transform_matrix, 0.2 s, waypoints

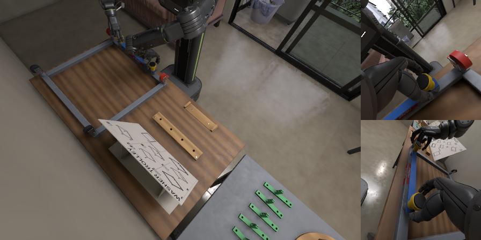R 398 -157 898, 0 0 -100, 46 89 0, 54, tips 12 6 104, 20 72 105, 5 73 105, -8 34 55, -18 33 50. L 404 144 899, 1 0 -100, 100 -4 1, 54, tips 13 -5 105, 20 -73 105, 6 -72 105, -8 -34 55, -18 -33 50. Base. Camera 882 719 1671, -38 -25 -89, -68 73 8
right matrix: -0.890 0.457 0.000 0.398 0.457 0.890 0.005 -0.157 0.002 0.004 -1.000 0.898; gripper: 0.054; thumb: 0.012 0.006 0.104; index: 0.020 0.072 0.105; middle: 0.005 0.073 0.105; ring: -0.008 0.034 0.055; little: -0.018 0.033 0.050
left matrix: 0.045 0.999 0.005 0.404 0.999 -0.045 0.000 0.144 0.000 0.005 -1.000 0.899; gripper: 0.054; thumb: 0.013 -0.005 0.105; index: 0.020 -0.073 0.105; middle: 0.006 -0.072 0.105; ring: -0.008 -0.034 0.055; little: -0.018 -0.033 0.050
base: 0.000 0.000 0.000

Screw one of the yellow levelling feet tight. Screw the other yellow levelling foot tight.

right matrix: -0.939 0.344 -0.003 0.391 0.344 0.939 0.006 -0.164 0.005 0.005 -1.000 0.948; gripper: 0.076; thumb: 0.012 -0.007 0.104; index: 0.020 0.085 0.105; middle: 0.005 0.085 0.105; ring: -0.008 0.034 0.054; little: -0.018 0.032 0.051
left matrix: -0.097 0.992 0.079 0.397 0.995 0.096 0.015 0.151 0.008 0.080 -0.997 0.949; gripper: 0.076; thumb: 0.013 0.007 0.105; index: 0.020 -0.082 0.106; middle: 0.006 -0.086 0.105
